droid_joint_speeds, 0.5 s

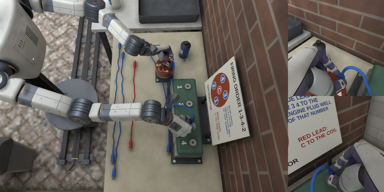R joints 62 12 -4 49 1 -59 63, 844 -335 171, 54 36 -76, 58 -81 2, 1, tips 19 34 124, 16 56 125, 6 45 63, -10 43 56, -22 41 51. L joints 75 2 -70 60 20 -76 120, 767 -31 161, 49 -40 -78, -64 -77 0, 4, tips 21 -32 124, 16 -56 125, 7 -45 62, -10 -43 56, -22 -42 51. Torso joints 622. Base. Camera 666 -543 1031, -3 36 -93, 100 0 -3

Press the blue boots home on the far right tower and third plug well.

[0.00, 0.00, 0.00, -0.02, 0.00, 0.01, 0.00, 1.00, 0.000, 0.000, 0.000, 0.000, 0.000, 0.000, 0.000, 0.000, 0.000, 0.000, 0.000, 0.000, 0.000, 0.000, 0.000, -0.05, 0.05, 0.00, 0.13, -0.04, -0.04, 0.05, 1.00, 0.000, 0.000, 0.000, 0.000, 0.001, -0.002, 0.000, 0.000, 0.000, 0.000, 0.000, 0.000, 0.000, 0.000, 0.000, 0.000, 0.000, 0.000, 0.000]
